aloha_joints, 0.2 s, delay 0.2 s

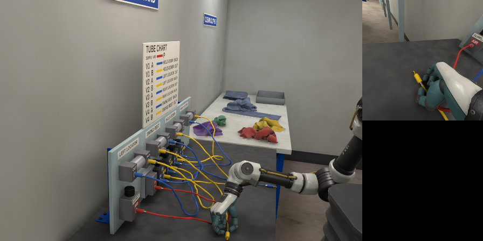R joints 4 23 99 59 -77 -23, 412 -227 838, -20 32 -93, 84 55 0, 10, tips 18 29 106, 18 65 108, 7 44 74, -10 40 66, -21 39 60. Torso joints 425. Base. Camera 500 759 1510, 8 -96 -26, -99 -10 3
[0.062, 0.404, 1.727, 1.021, -1.348, -0.396, 0.10, 0.018, 0.029, 0.106, 0.018, 0.065, 0.108, 0.007, 0.044, 0.074, -0.010, 0.040, 0.066, -0.021, 0.039, 0.060, 0.425, 0.000, 0.000, 0.000]

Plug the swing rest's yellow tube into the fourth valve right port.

[0.061, 0.404, 1.727, 1.020, -1.347, -0.397, 0.03, 0.018, 0.034, 0.106, 0.019, 0.060, 0.108, 0.006, 0.043, 0.074, -0.010, 0.040, 0.066, -0.022, 0.039, 0.060, 0.425, 0.000, 0.000, 0.000]
